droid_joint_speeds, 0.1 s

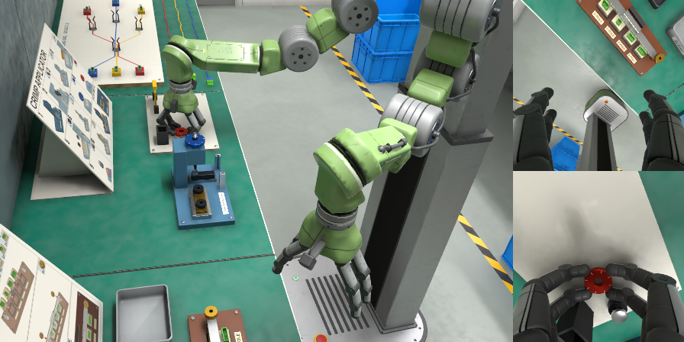R joints 10 0 37 56 143 113 -14, 511 -270 805, 0 0 -100, -84 55 0, 19, tips 19 -18 131, 18 17 130, -18 17 131, -18 -17 131. L joints 41 -20 83 50 117 151 -153, 386 461 997, 0 0 -100, 65 -76 0, 126, tips 18 74 147, 18 -74 147, -18 -74 147, -18 74 147. Torso joints 775. Base. Camera 682 970 1681, -24 -74 -62, -96 26 7

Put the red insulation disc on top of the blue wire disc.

[0.00, 0.00, 0.00, 0.00, 0.00, 0.00, 0.00, 0.98, 0.000, 0.049, -0.018, 0.000, -0.060, -0.027, 0.000, -0.069, -0.028, 0.000, 0.070, -0.027, 0.00, 0.00, 0.00, 0.00, 0.00, 0.00, 0.00, 0.00, 0.000, 0.000, 0.000, 0.000, 0.000, 0.000, 0.000, 0.000, 0.000, 0.000, 0.000, 0.000, 0.000, 0.000, 0.000, 0.00]
